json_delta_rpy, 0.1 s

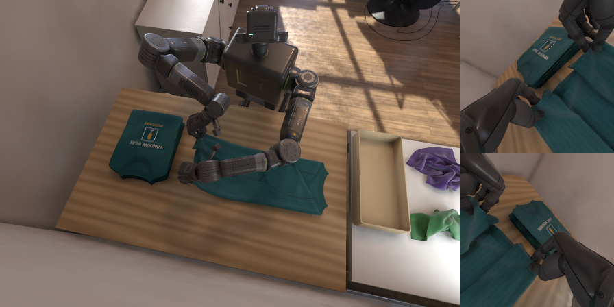R 426 -104 142, 0 0 -100, 55 -83 0, 1, tips 17 34 125, 22 50 126, 8 51 126, -13 47 122, -28 49 110. L 591 -39 127, 0 0 -100, -10 100 0, 2, tips 14 -33 125, 21 -50 126, 7 -51 125, -13 -49 122, -27 -49 109. Base. Camera 795 259 1070, -35 -19 -92, -46 89 -1

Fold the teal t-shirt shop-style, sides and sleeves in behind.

{"right": {"position": {"x": 1.0, "y": -1.0, "z": 6.1}, "grip": 0.00}, "left": {"position": {"x": 1.3, "y": -1.2, "z": 5.9}, "grip": 0.00}}
